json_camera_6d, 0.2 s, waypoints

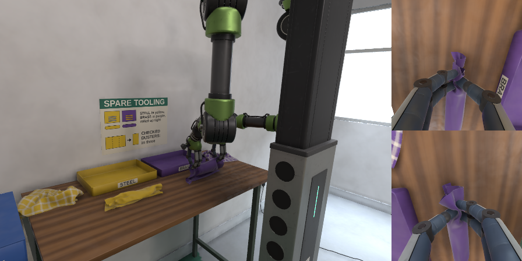R 124 157 1302, -4 98 20, 66 18 -73, 0, tips 0 -6 146, 12 7 147, -12 8 148. L -13 178 1180, -4 98 20, -67 -18 73, 0, tips 0 6 146, 12 -6 147, -12 -6 147. Base. Camera 1344, 4 -98 -21
{"right": {"position": [0.124, 0.157, 1.302], "rotation": [0.746, -0.108, 0.657, 0.665, 0.177, -0.726], "gripper": 0.000, "thumb": [0.000, -0.006, 0.146], "index": [0.012, 0.007, 0.147], "middle": [-0.012, 0.008, 0.148]}, "left": {"position": [-0.013, 0.178, 1.180], "rotation": [-0.745, 0.110, -0.657, -0.666, -0.175, 0.725], "gripper": 0.000, "thumb": [0.000, 0.006, 0.146], "index": [0.012, -0.006, 0.147], "middle": [-0.012, -0.006, 0.147]}, "base": [0.000, 0.000, 0.000]}

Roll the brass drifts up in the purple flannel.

{"right": {"position": [0.139, 0.182, 1.289], "rotation": [0.746, -0.107, 0.657, 0.665, 0.178, -0.725], "gripper": 0.000, "thumb": [0.000, 0.021, 0.129], "index": [0.012, -0.014, 0.136], "middle": [-0.012, -0.015, 0.135]}, "left": {"position": [0.001, 0.204, 1.167], "rotation": [-0.745, 0.111, -0.657, -0.666, -0.177, 0.725], "gripper": 0.000, "thumb": [0.000, -0.021, 0.130], "index": [0.012, 0.013, 0.136], "middle": [-0.012, 0.015, 0.136]}, "base": [0.000, 0.000, 0.000]}
